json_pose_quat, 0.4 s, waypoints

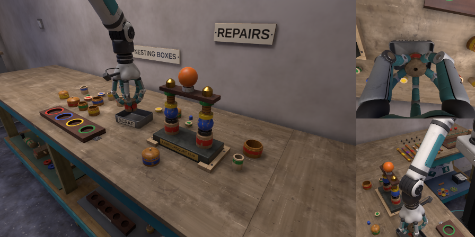R 557 303 95, 0 0 -100, 55 84 0, 43, tips 0 -32 146, 29 -10 146, 17 24 146, -16 23 146, -28 -9 146. Base. Camera 232 -396 387, 57 69 -45, 77 -64 -1
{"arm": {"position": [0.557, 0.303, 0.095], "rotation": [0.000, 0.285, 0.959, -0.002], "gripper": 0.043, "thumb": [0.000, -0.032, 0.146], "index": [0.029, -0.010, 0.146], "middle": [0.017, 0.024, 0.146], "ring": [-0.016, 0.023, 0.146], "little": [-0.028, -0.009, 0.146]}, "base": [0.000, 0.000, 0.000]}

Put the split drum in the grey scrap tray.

{"arm": {"position": [0.555, 0.302, 0.079], "rotation": [0.001, 0.286, 0.958, -0.003], "gripper": 0.029, "thumb": [0.000, -0.022, 0.142], "index": [0.016, -0.004, 0.140], "middle": [0.010, 0.012, 0.140], "ring": [-0.008, 0.011, 0.141], "little": [-0.016, -0.005, 0.141]}, "base": [-0.001, 0.000, 0.000]}
